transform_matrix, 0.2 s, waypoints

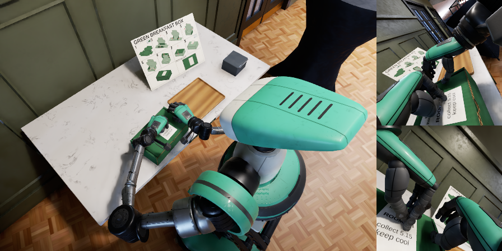R 480 -101 885, 67 -10 -74, 73 -12 67, 28, tips 15 26 124, 20 69 126, 4 69 125, -13 70 122, -28 72 109. L 465 -30 871, 11 -40 -91, -24 88 -42, 0, tips 12 -49 120, 23 -47 125, 3 -55 126, -13 -51 122, -27 -53 110. Base. Camera 28 409 1864, 30 -44 -85, -80 -60 3
right matrix: 0.156 0.729 0.666 0.480 0.988 -0.123 -0.097 -0.101 0.012 0.673 -0.739 0.885; gripper: 0.028; thumb: 0.015 0.026 0.124; index: 0.020 0.069 0.126; middle: 0.004 0.069 0.125; ring: -0.013 0.070 0.122; little: -0.028 0.072 0.109
left matrix: -0.966 -0.235 0.109 0.465 -0.260 0.877 -0.404 -0.030 -0.001 -0.418 -0.908 0.871; gripper: 0.000; thumb: 0.012 -0.049 0.120; index: 0.023 -0.047 0.125; middle: 0.003 -0.055 0.126; ring: -0.013 -0.051 0.122; little: -0.027 -0.053 0.110
base: 0.000 0.000 0.000

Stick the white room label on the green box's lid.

right matrix: 0.157 0.736 0.658 0.481 0.988 -0.121 -0.099 -0.101 0.007 0.666 -0.746 0.877; gripper: 0.050; thumb: 0.014 0.005 0.125; middle: 0.004 0.070 0.125
left matrix: -0.965 -0.238 0.108 0.495 -0.261 0.878 -0.402 -0.029 0.000 -0.416 -0.909 0.870; thumb: 0.012 -0.046 0.121; index: 0.024 -0.049 0.125; middle: 0.004 -0.053 0.124; ring: -0.012 -0.051 0.122
